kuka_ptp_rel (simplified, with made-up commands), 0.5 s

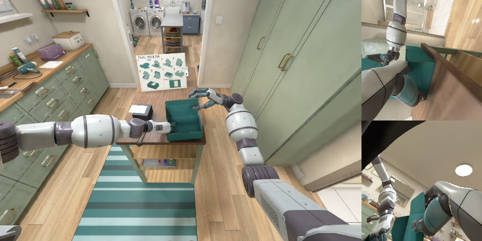R joints 40 13 -6 69 119 -90 -80, 692 -71 1070, -4 92 -38, -3 38 92, 46, tips 29 23 153, 29 91 155, 6 89 154. L joints 74 49 -103 101 -16 -6 28, 682 91 877, 75 -13 -65, 9 99 -10, 4, tips 21 -50 152, 29 -74 154, 6 -73 154. Torso joints 566. Base. Head 0 47. Camera 108 1 1546, 68 0 -73, 0 -100 0

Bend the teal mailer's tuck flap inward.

R: PTP_REL {A1 4.62, A2 0.54, A3 -3.25, A4 -6.12, A5 1.29, A6 -12.07, A7 -19.09}
R: GRIP(25.6)
R: SET_thumb({thumb_x 1.8, thumb_y 16.1, thumb_z -2.4})
R: SET_index({index_x -0.7, index_y -10.2, index_z -1.7})
R: SET_middle({middle_x 0.2, middle_y -6.4, middle_z -1.2})
L: PTP_REL {A1 -0.06, A2 -0.03, A3 0.00, A4 -0.06, A5 -0.11, A6 0.03, A7 0.11}
L: GRIP(0.0)
